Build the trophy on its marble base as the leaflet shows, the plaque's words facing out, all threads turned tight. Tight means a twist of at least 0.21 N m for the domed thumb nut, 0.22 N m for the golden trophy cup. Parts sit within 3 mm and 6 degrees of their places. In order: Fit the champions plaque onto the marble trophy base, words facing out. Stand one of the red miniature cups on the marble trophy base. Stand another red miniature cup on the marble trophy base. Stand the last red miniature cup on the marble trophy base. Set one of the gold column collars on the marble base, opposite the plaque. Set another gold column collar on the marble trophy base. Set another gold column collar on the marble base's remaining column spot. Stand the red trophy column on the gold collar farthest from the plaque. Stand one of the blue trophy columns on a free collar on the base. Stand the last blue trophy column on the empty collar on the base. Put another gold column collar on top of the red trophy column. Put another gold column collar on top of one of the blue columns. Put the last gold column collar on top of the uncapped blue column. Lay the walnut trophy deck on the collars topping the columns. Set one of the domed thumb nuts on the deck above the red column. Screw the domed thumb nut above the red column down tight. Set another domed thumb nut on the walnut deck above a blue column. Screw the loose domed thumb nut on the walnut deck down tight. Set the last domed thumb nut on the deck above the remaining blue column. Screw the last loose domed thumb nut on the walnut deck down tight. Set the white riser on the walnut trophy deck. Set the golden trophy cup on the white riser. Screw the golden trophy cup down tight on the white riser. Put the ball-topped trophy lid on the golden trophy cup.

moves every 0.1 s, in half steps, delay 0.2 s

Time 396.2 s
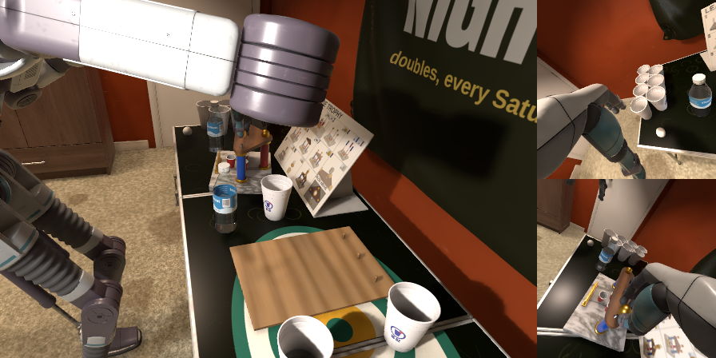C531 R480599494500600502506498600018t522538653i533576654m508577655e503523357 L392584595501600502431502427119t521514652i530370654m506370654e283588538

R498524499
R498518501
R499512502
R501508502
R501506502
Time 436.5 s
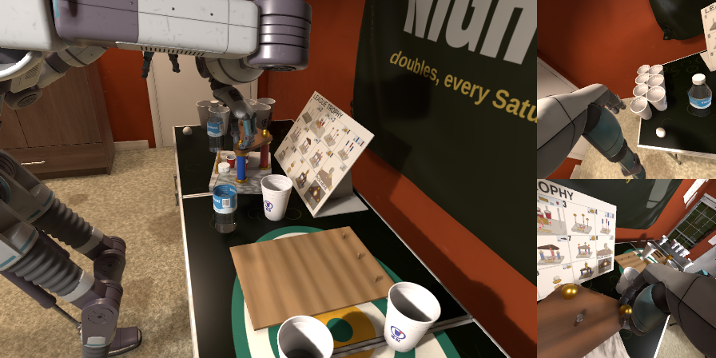C531 R481610495501600499562499422018t518538653i534576655m509576654e503521419 L392584595501600502431502427119t521514652i530370654m506370654e283589538

R501500504500458500500t501499500m500500499e506460493
R499500504500416500500t501498500i500503500m500501499
R498498499501390498500t501494500i500507501m500505500e516418461
R497500495502384501500i500508500m500507500e515418444
R499498496502384501500t502497500
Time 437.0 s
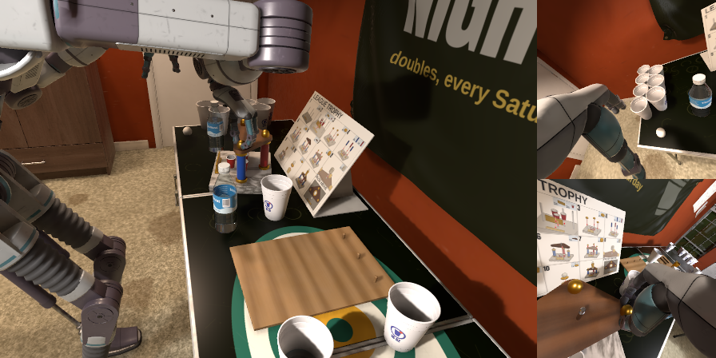C531 R481610495501600499580498440022t519535653i533577654m509579654e503520416 L392584595501600502431502427119t521514652i530370654m506370654e283589538

R501498496502386501500m500503500e513424408
R499500496502386501500t501501500e506432404
R499498498502386501500e503432399
R501496498501390502500
R503498497501396502500e493436427
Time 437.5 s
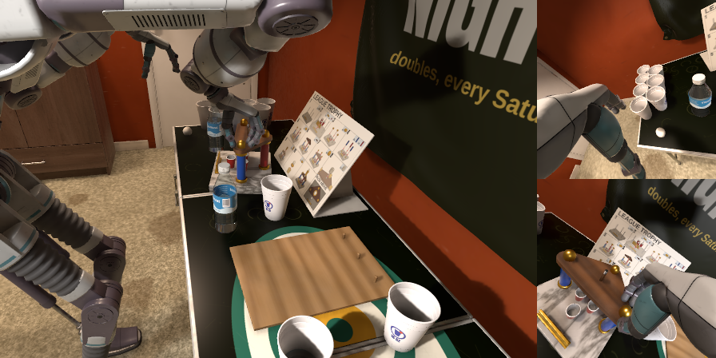C531 R481610495502600499592498539034t521530653i533585654m509585654e507500398 L392584595501600502431502427119t521514652i530370654m506370654e283589538

R505496497503400503500
R502500499501402504500e485432487
R502500501501414504500e485434514
R505496504503448505500
hold
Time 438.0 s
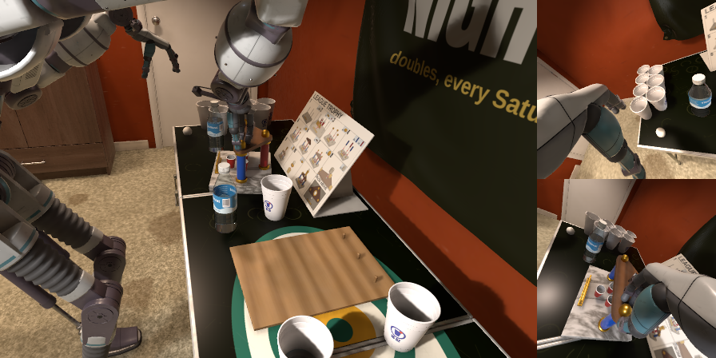C531 R480610494502600500521500598034t521531653i533585654m509585654e504482385 L392584594501600502431502427119t521514652i530370654m506370654e283589538

hold
hold
R500498500500500500500
R500500500t500501500
R500500500500498500500t500504500i500497500m500497500
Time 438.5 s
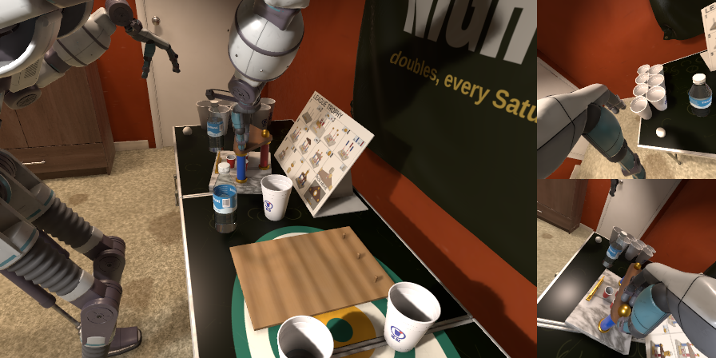C531 R481610494500600501498499600034t521531653i533585654m509585654e503476388 L392584595501600502431502427119t521514652i530370654m506370654e283588538

R498500499500494500500t500508500i500493500m500493500
R498500499500496500500t500510500i500490500m500490500
R498500499500504500500t500505500i500494500m500494500
R498502499500528500500t500499499i500495500m500495500
R498502501500558500500t501506498i500499499m500498499e520588439
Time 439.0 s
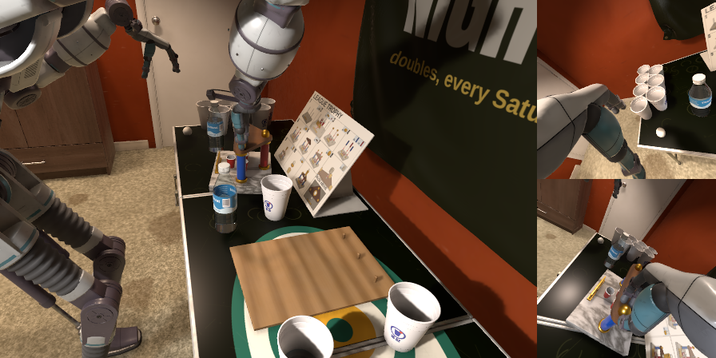C531 R480610494500600501495499600023t521536654i533579655m509579654e502475389 L392584595501600502431502427119t521514652i530370654m506370654e283588538

R500502500500580500500t502513497i500496499m500496498
R501500498500590500500t503520495i499494498m499493497e515608471
R502496501501594498500t502518495i499494498m499492497e509588511
R499500504501600498500i498492497e507576552
R501500504501606498500t501516495e505570581
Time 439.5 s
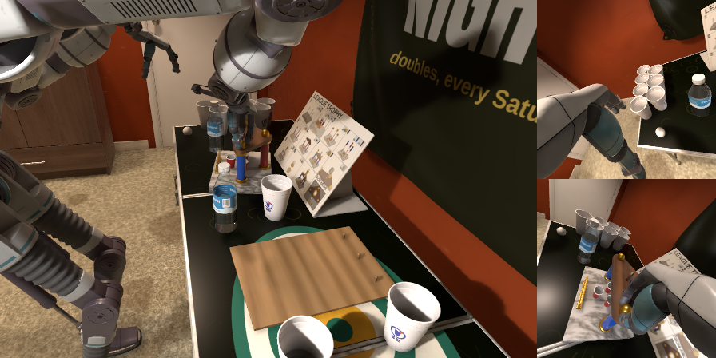C531 R480610494500600501546500589014t521541653i534575654m509576654e506495379 L392583594501600502431502427119t521514652i530370654m506370654e283589538

R501500504499610498500e500570598
R501500504499614498500e494572605
R501500504499616498500e488560609
R503500505498616499500e483562599
R503500505496616499500e480558586
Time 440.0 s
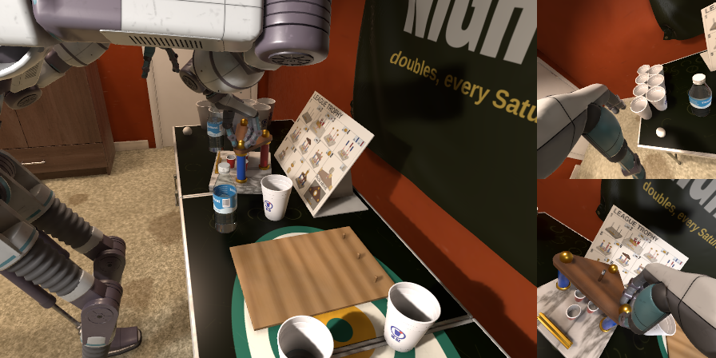C531 R480610494500600501599500514015t521540653i533576654m508576654e507514397 L392584595501600502431502427119t521514652i530370654m506370654e283589538

R503500503496616499500e481514584
R501500502496596499500t501510498i499495499m500496499e484492568
R501500502498558499500t500501500i500499500m500499500e489522528
R502500501498522499500t500499500i500501500m500500499e494542500
R502500501500502500500t501499500m500500499
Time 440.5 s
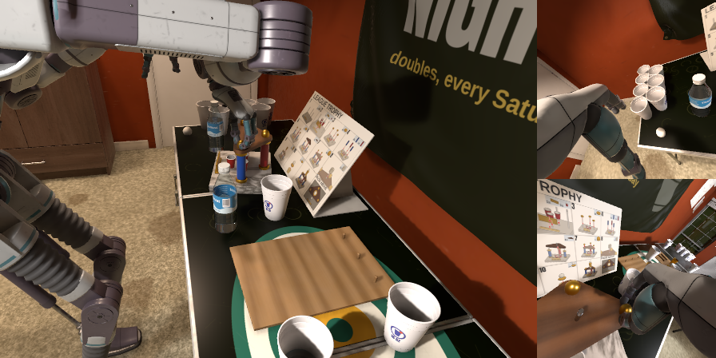C531 R480610495501600500566499425016t521540653i534576654m508577654e503523418 L392584595501600502431502427119t521514652i530370654m506370654e283589538

R500500500500474500500t501499500i500501500e504474499
R500500500500430500500i500501500m500501500
R498500499500398500500t500496500i500505500m500504500e516422469
R499498498500386500500t500493499i500506500m501508500
R499500498500384500500t500494500e516418434
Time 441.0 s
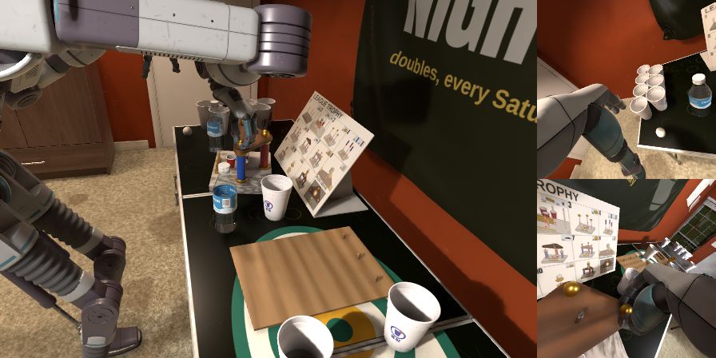C531 R481610495501600499575499434020t521537653i534578654m508579654e503522416 L392584595501600502431502427119t521514652i530370654m506370654e283589538

R499500496502384501500i500503500m501503500e512422418
R499498496502386501500e510424403
R499498496502386501500e504436397
R501498498503388503500e499438399
R502498499503394503500e494438417
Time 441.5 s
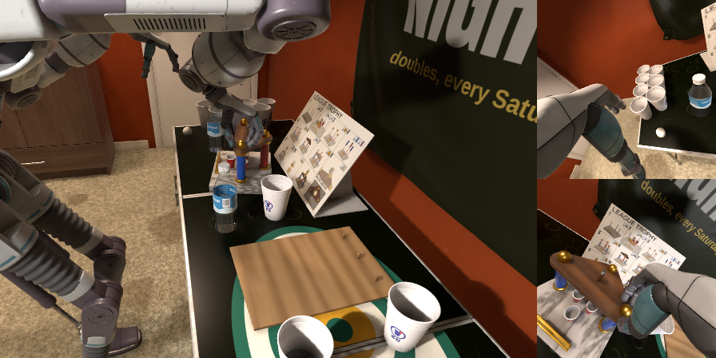C531 R480610495502600499595498531033t521531653i534584654m509585654e507501400 L392584595501600502431502427119t521514652i530370654m506370654e283589538

R503500497503398503500
R503498497501402502500
R502502499501404504500e485426508
R504498501501432504500e487444521
R505496504
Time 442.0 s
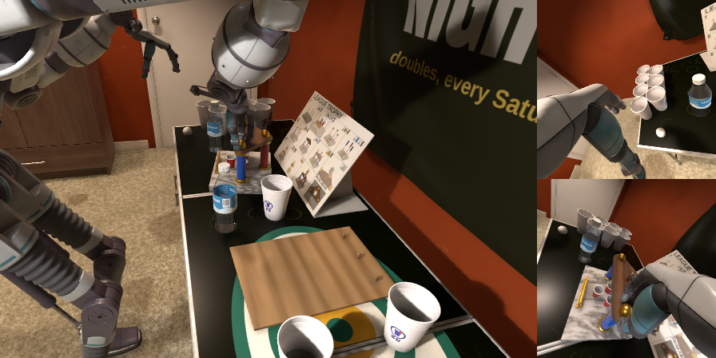C531 R480610494502600501528499596033t521531653i534584654m509585654e505484384 L392584594501600502431502427119t521514652i530370654m506370654e283589538

R502500501501494502500
hold
hold
R502498501499498502500t500502500
R500500500499496502500t500506500i500496500m500497501
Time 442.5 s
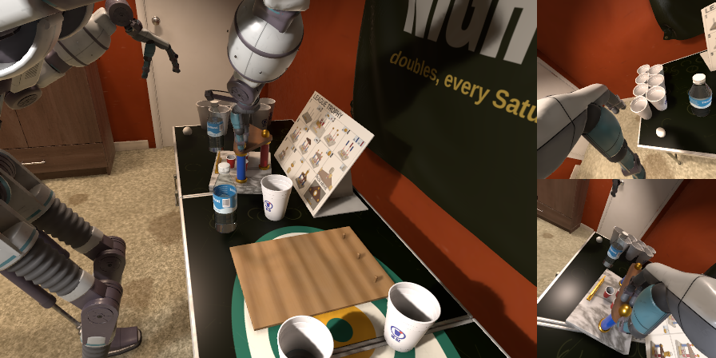C531 R480610494500600502497498600033t521531653i534584654m509585654e503477387 L392584595501600502431502427119t521514652i530370654m506370654e283589538

R499500502500500500500t500509500i500493500m500493501
R498502499500510500500t500506500i500490500m500490500
R498500499500532500500t500505500i500495500m500494500
R498500499500556500500t501499500i500495500m500494500e516590438
R498500499500570500500t502507498i499498499m500498499
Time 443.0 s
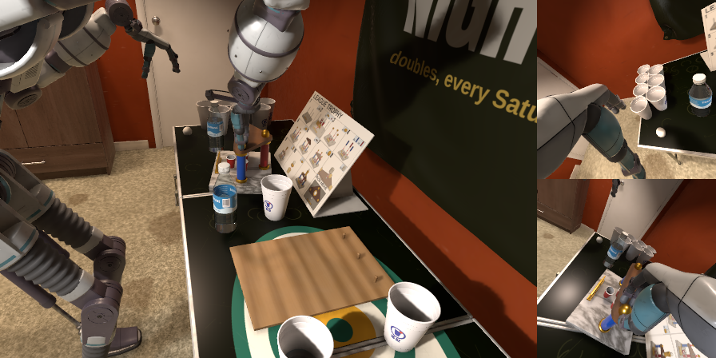C531 R480610494500600502499498600021t521537654i534578655m509579655e503478387 L392584595501600502431502427119t521514652i530370654m506370654e283589538

R500500500501568498500t502508498i499497499m500497498e512588474
R500502500501548498500t500503500i500499500m500499499
R499500502501524498500t499499501i501500500m500501500
R500498500501504498500t499498500i500501500
R500502500500492500500t499498500m500501500
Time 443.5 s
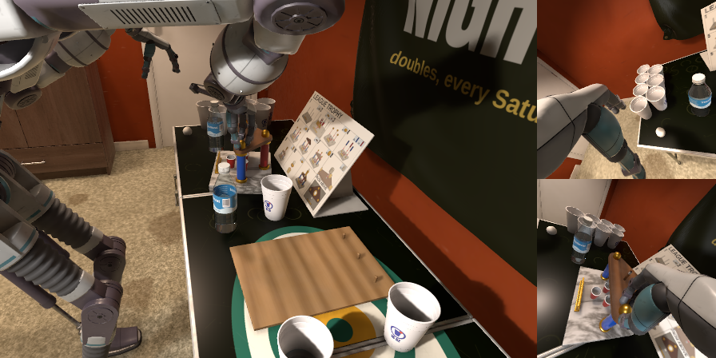C531 R480610494500600501548499588019t521538653i534577655m509578655e507498377 L392584594501600502431502427119t521514652i530370654m506370654e283589538

R501502498500474500500i499502500m500501500
R500502500500462500500t500497500i500503500m500503500e496460501
R500498500500470500500t500494500i500507500m500507500
Rt501496500
Rm500503500
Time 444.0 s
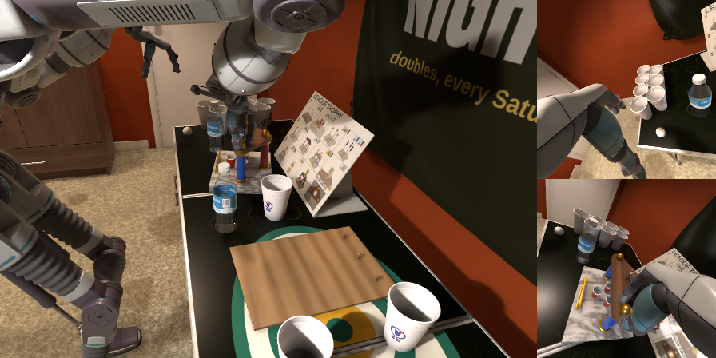C531 R480610494501600501536498593024t520535654i534580655m509580655e506495377 L392584594501600502431502427119t521514652i530370654m506370654e283589538

Rt501500499i500501499m500500499
hold
hold
R502500501
R504502501t501501500m500499500
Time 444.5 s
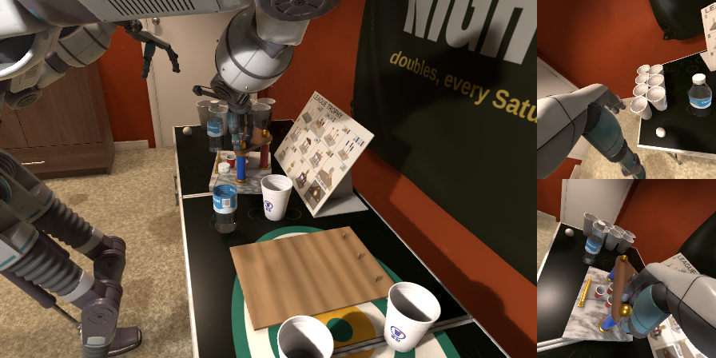C531 R480610494500600501531499595033t521531653i534585654m509584654e506492378 L392584595501600502431502427119t521514652i530370654m506370654e283589538

R504502499t501505500i500496500m500495500
Rt500508500i500493500m500492500
Rt500511500i500490500m500490500
Rt500510500i500489500m500495500
Rt500497500i499501500m500495500
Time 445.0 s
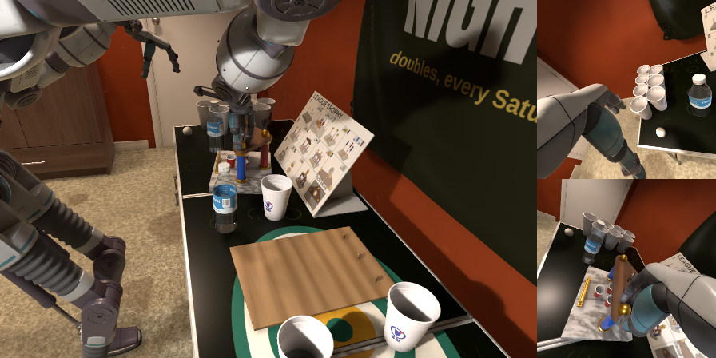C531 R481610494500600501531499595023t521536653i534580654m509579654e506492378 L392584595501600502431502427119t521514652i530370654m506370654e283589538

Rt501505498i499499499m500498499
Rt502518494i498494497m499492496
R500500500t503528490i498487496m499489494
Rt502522493i498490497m499491496
Rt502523493i498489497m500491496
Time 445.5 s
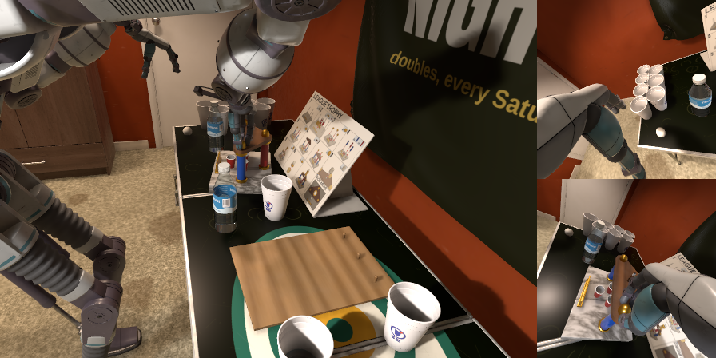C531 R481610494500600501531499595017t521539653i534578654m509574654e506492378 L392584595501600502431502427119t521514652i530370654m506370654e283589538

Rt503524492i498488497m500490496
Ri498488496
Rt503528490i498487496m499488495
Rt503530489i498486495m499487494
R499498502500506500500
R499500502500538500500e505542497
R499500502500574500500e507572511
R499500502500596500500e509578540
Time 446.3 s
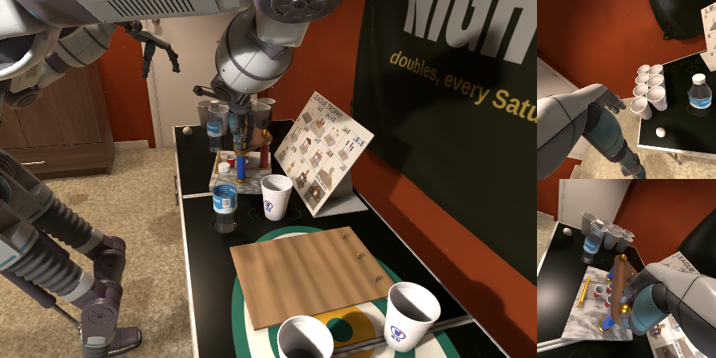C531 R481610494500600501535499594015t521539653i535576654m508574654e506493377 L392584595501600502431502427119t521514652i530370654m506370654e283589538

R499500504501606498500e507574575
R498500506499612498500e502572597
R500500506498614499500e495572607
R501498504499590498500
R501498504499546498500
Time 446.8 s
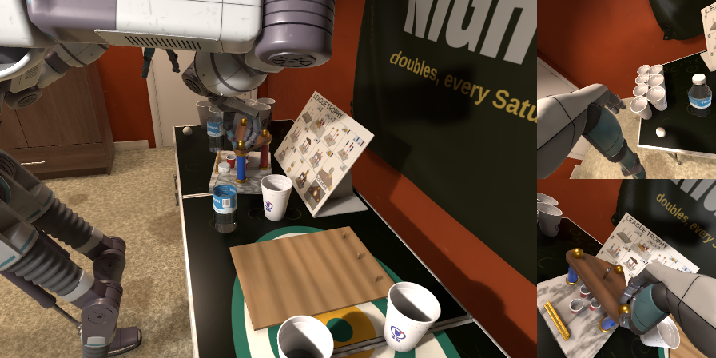C531 R480610494500600501595499531015t520539653i535576654m508574654e507512389 L392583595501600502431502427119t521514652i530370654m506370654e283589538

R501498502499514498500
R501498502
hold
R501498502500522500500
R501498502500558500500e489540543
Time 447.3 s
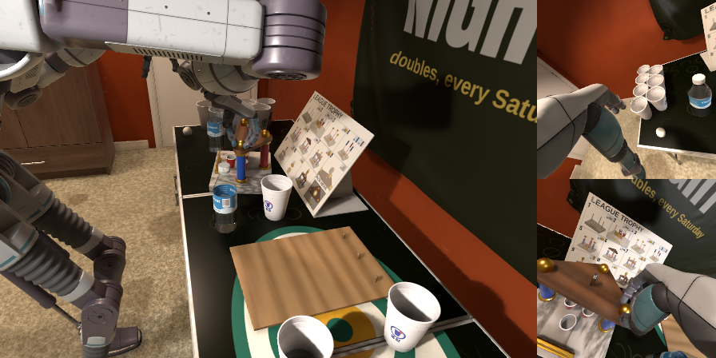C531 R480610494501600500600499500015t520539653i535576654m508574654e506520400 L392584594501600502431502427119t521514652i530370654m506370654e283589538

R499500502500586500500t506530489e484558560
R499500502498596499500e483532570
R499498502498576499500e488500559
R501498502498538499500t504528489i497488496m500486494
R502498501500512500500
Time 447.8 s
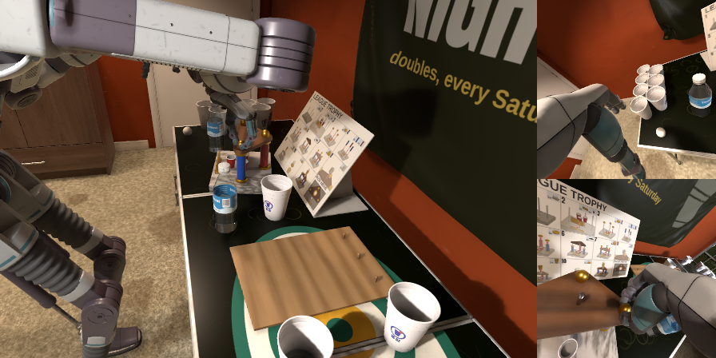C531 R480610494501600500583499444010t521543652i534573653m508574654e504528410 L392584595501600502431502427119t521514652i530370654m506370654e283589538

hold
hold
R502498501500524500500e499468523
R500498500500546500500e498462535
R500498500500538500500
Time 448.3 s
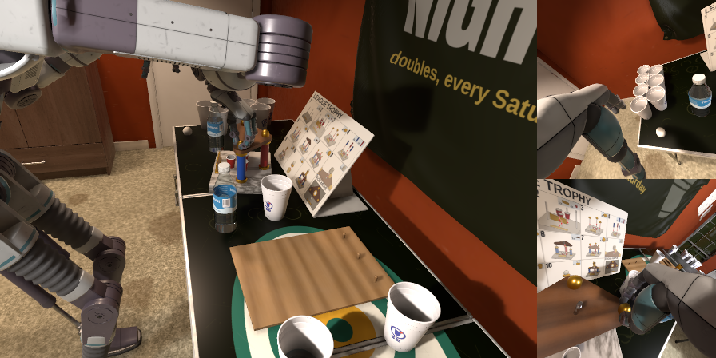C531 R480610494501600499576499435012t521542653i535575654m509574654e503528414 L392584595501600502431502427119t521514652i530370654m506370654e283589538

R500498500
hold
Ri496484494
Rt502523492i497487496m499489495
Rt501508498i499496499m500496499
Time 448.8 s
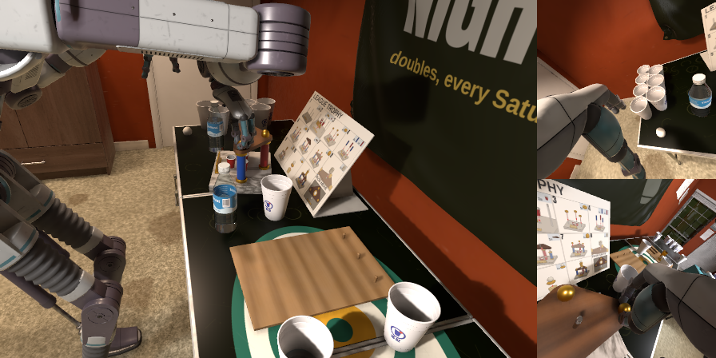C531 R480610494501600499560499420014t522541653i535577654m509574654e502524419 L392584595501600502431502427119t521514652i530370654m506370654e283589538

Rt500500499i500501500m500501500
Rt500500499
Rt500500499i500501500m500501500
R500500500t500501500i500501500m500501500
Rt500499500i500503500m500503500
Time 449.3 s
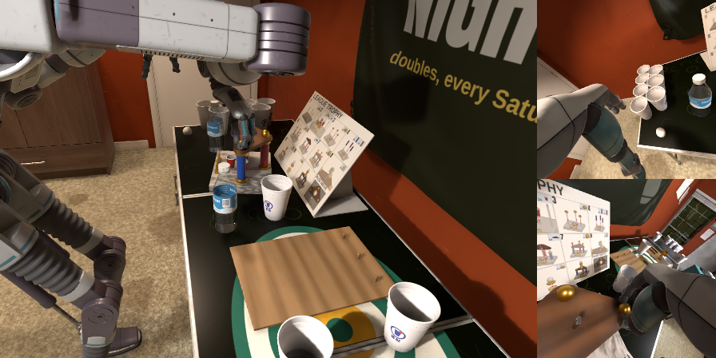C531 R480610494501600499560499420019t522538653i535579655m509575655e502523419 L392584595501600502431502427119t521514652i530370654m506370654e283589538

Rt500495500i499507499m500509499
Rt499491500i498510499m501513499
Rt499493500i499506500m500508500
Ri499501500
Rt500500501
R500500500500494500500i500498500m500499500
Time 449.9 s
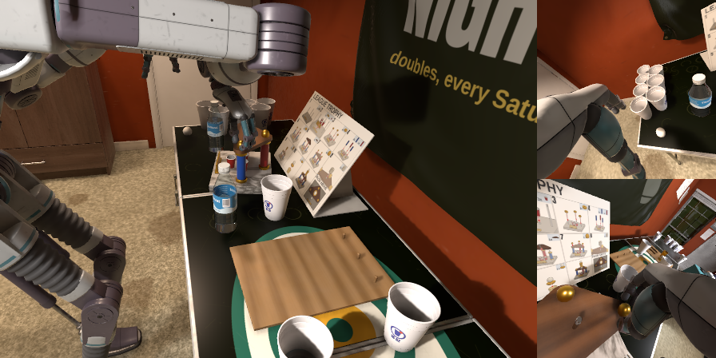C531 R480610494501600499560499420037t521530653i534588654m509587654e502523419 L392584595501600502431502427119t521514652i530370654m506370654e283589538

R498500499501456498500t500501500e504468493
R498500499501416498500
R497500497500396500500e513426464
R497500497500392500500
R499498496500390500500e517456415
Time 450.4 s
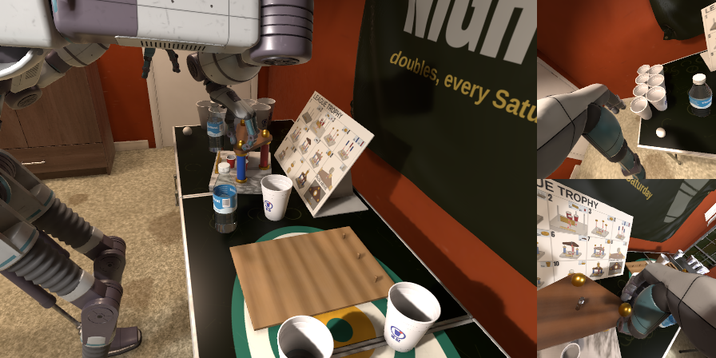C531 R480610494501600499586498450035t522531653i534586654m509586654e503518417 L392584595501600502431502427119t521514652i530370654m506370654e283589538

R499498496500390500500
R502500494502392501500
R503496497504398501500e503444399
R501498496502434501500
R501496498502474501500
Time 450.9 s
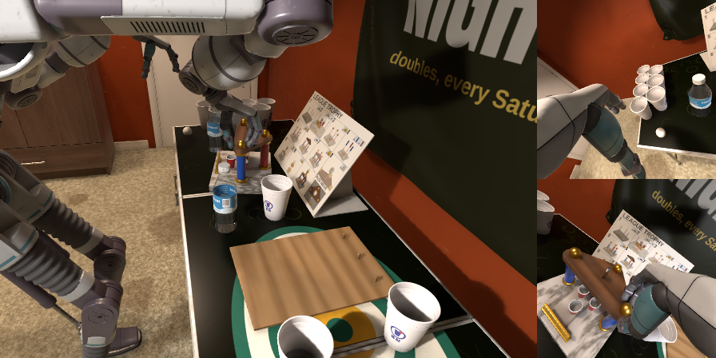C531 R479610494502600500590499543035t521530653i534586654m509586654e507504397 L392584595501600502431502428119t521514652i530370654m506370654e283589538

hold
hold
hold
hold
hold
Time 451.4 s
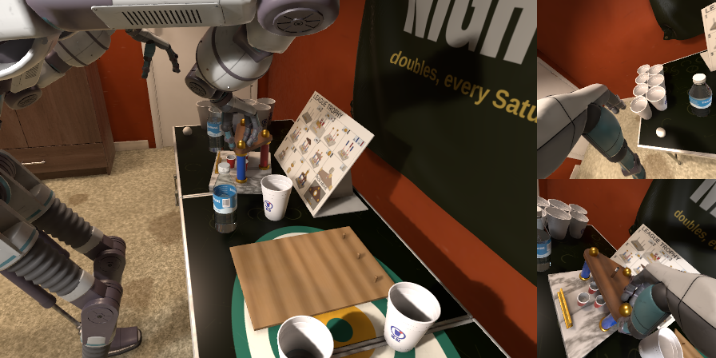C531 R479610494502600501580498560035t521530653i534586654m509586654e507499389 L392584595501600502431502427119t521514652i530370654m506370654e283589538

R501502498
hold
hold
hold
R502500501
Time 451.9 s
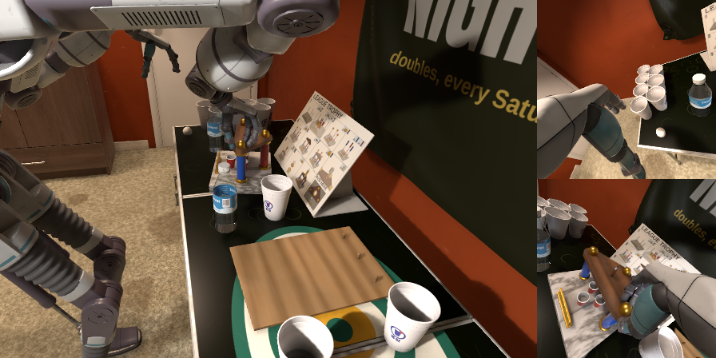C531 R480610493501600501580498560035t521531653i534586654m509586654e507499389 L392584595501600502431502427119t521514652i530370654m506370654e283589538

R504500501t500501500i500499500m500498500
R504500501t500504500i500496500m500495500
Rt500508500i500492500m500492500
Rt500510500i500490500m500490500
Rt500511500i500489500m500490500
Rt500500499i499500499m500500499
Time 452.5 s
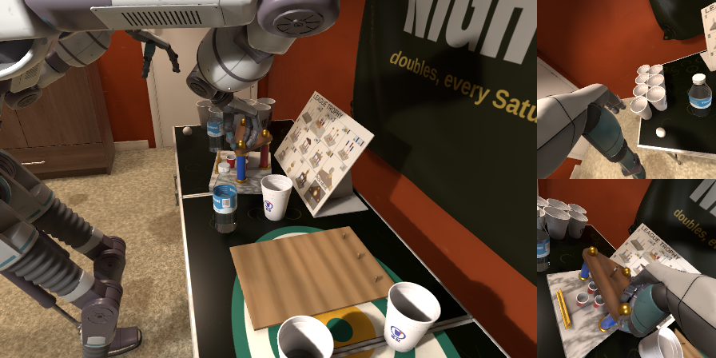C531 R480610493501600501580498560024t521536653i534581654m509580654e507499388 L392584595501600502431502427119t521514652i530370654m506370654e283589538

Rt501509496i498497498m500498497
Rt502520492i497492496m499493495
hold
Rt502516495i499490497m500492497
Rt502517495m500492497
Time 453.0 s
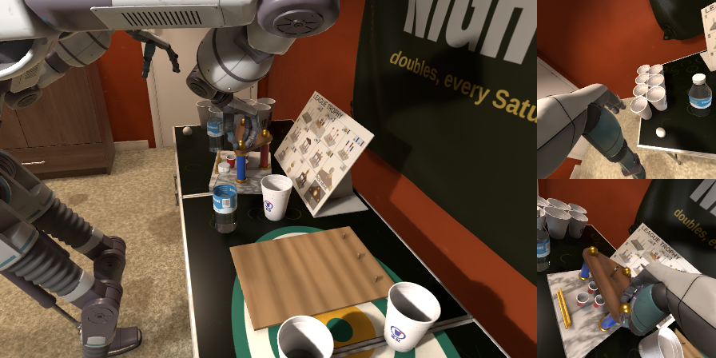C531 R480610493501600501580498560015t522542651i533578654m508576653e507499388 L392584595501600502431502427119t521514652i530370654m506370654e283589538

Rt502517495
hold
R500500500500506500500
R500500500500534500500e502516528
R500500500500560500500
R500500500500548500500
Rt502520493i498489497m500491497
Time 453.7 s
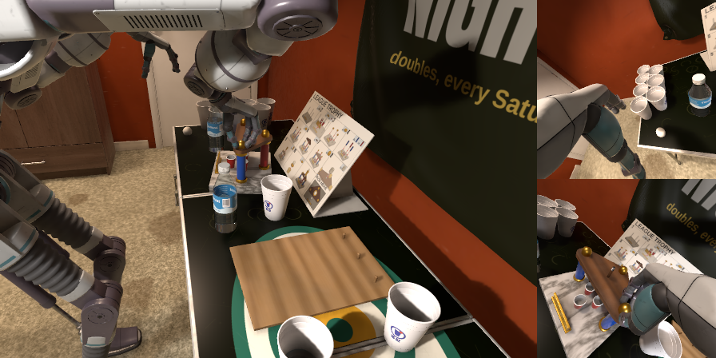C531 R480610493501600501588498547015t522541652i534578654m509576653e507501391 L392584594501600502431502427119t521514652i530370654m506370654e283589538

Rt502523492i497487496m500490496
Rt503526490i497486495m500489495
R500500500500506500500
R500500500500532500500e497514530
R500500500500554500500t502523492i497487496m499490496
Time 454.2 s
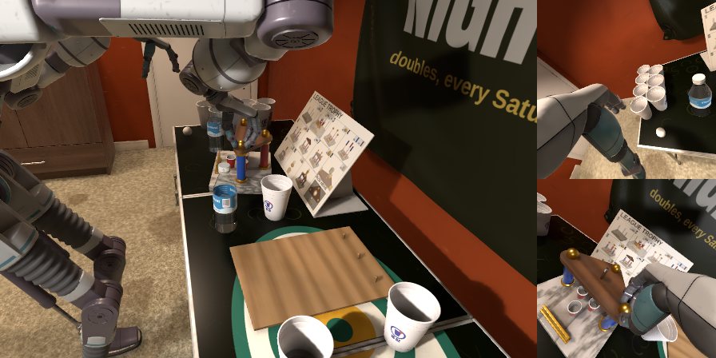C531 R480610494501600501594498533015t522541652i534578654m509576653e507505395 L392584595501600502431502427119t521514652i530370654m506370654e283589538

R500500500498542499500t501517494i498490497m499493497
R500500500498518499500t501520493i498489497m499492497
Rt502523492i498487496m500490496
Rt502526490i497485495m500489495
R501500498500506500500
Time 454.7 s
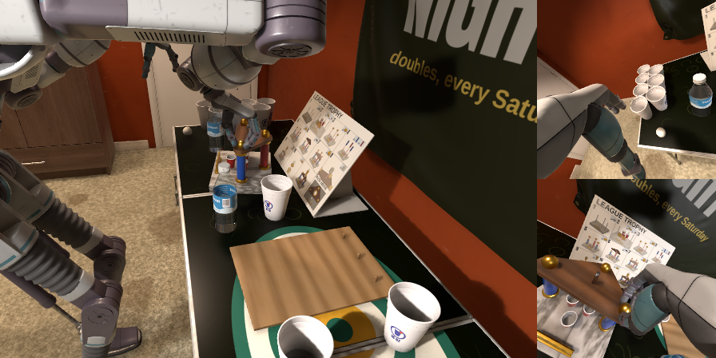C531 R480610494502600500600498505015t522541652i534578654m508576653e506511402 L392584595501600502431502427119t521514652i530370654m506370654e283589538

R501500498500538500500e496520528
R500500500500572500500
R502500501500592500500e486564554
R502500499499590502500
R501500498498558499500
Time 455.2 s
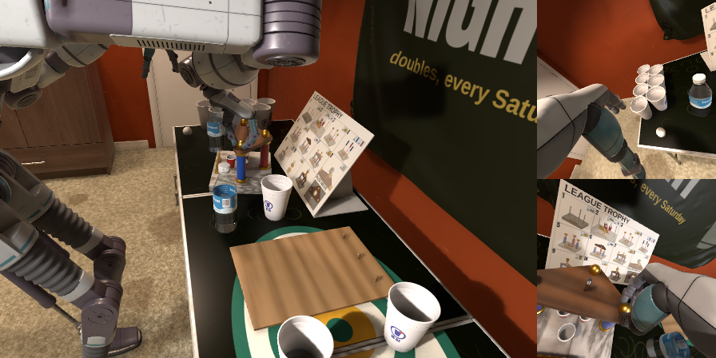C531 R480610494502600500595499470015t522541652i534578654m508575653e505516408 L392584595501600502431502427119t521514652i530370654m506370654e283589538

hold
hold
hold
R501500496499530502500e499472523
R501500498499556502500e496476534
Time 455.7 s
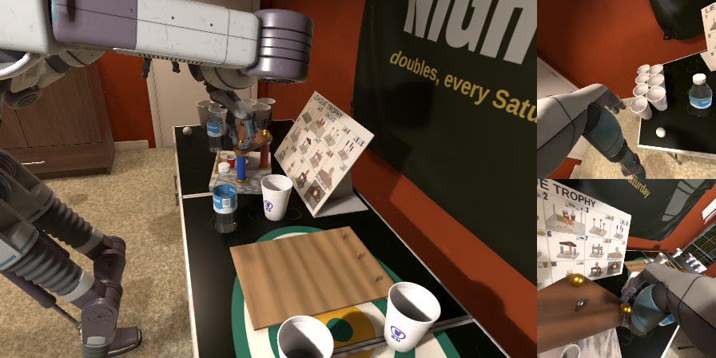C531 R480610494502600499580498440015t522541652i534578654m508575653e503526414 L392584595501600502431502427119t521514652i530370654m506370654e283589538

R501500498500544500500
R501500496500518500500
hold
hold
Rt501521493i498490497m500493497
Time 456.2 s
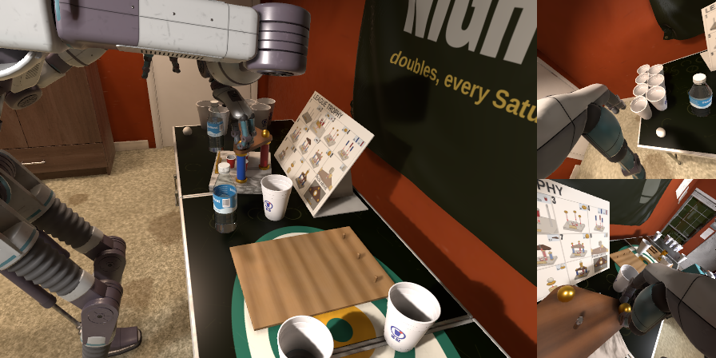C531 R480610494501600499560499420015t522540652i534578654m508575653e502523418 L392584595501600502431502427119t521514652i530370654m506370654e283589538

Rt500507498i499496499m500498499
Rt500499500i500501500m500501500
R499500496500498500500
R499500498i500501500m500501500
Rt499501500i500501500m500502500
Rt499499499i500503500m500503500
Rt499494500i500507500m500507501
Rt499493500i500507500m500507501
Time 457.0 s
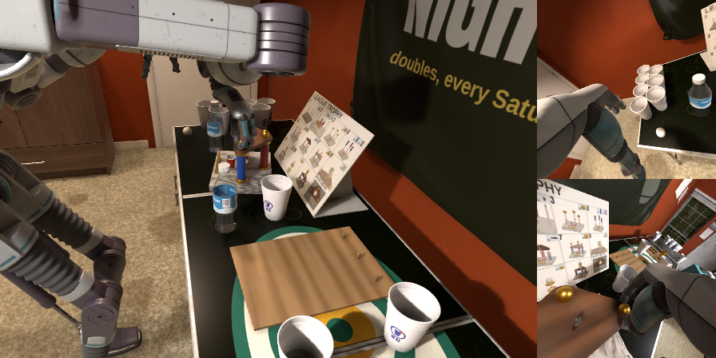C531 R480610494501600499560498420020t523537653i534580654m508576653e502523418 L392584595501600502431502427119t521514652i530370654m506370654e283589538

Ri500504500m501506501
hold
Rt500500501i500499500m500502500
R500500500500492500500m500501500
R500500500500454500500
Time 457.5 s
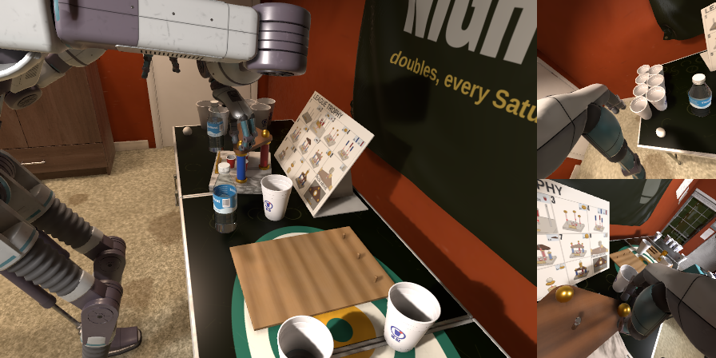C531 R480610494501600499560498420035t521530653i534587654m509584654e502523418 L392584595501600502431502427119t521514652i530370654m506370654e283589538

R498500499500412500500e511438476
R497502497500388500500e514418460
R497502495500384500500
R497498495500384500500e519458403
R499498496502382501500
